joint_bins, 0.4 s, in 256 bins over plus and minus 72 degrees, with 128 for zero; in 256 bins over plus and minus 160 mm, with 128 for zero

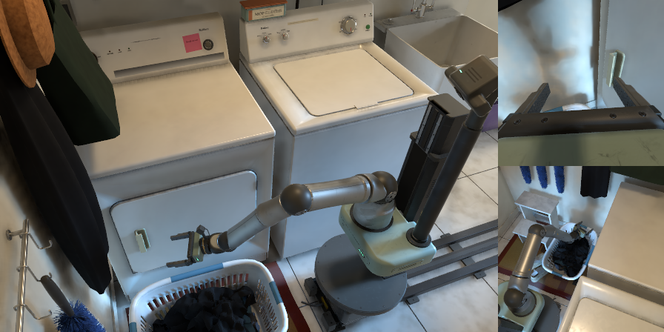R joints -9 68 -24 87 15 -44 15, 807 -134 583, 92 -29 -25, -30 -95 0, 110. Torso joints 255. Base. Camera 806 782 1851, -23 -69 -69, -95 32 0

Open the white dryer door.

128 127 128 129 128 128 128 255 104 128 128 128
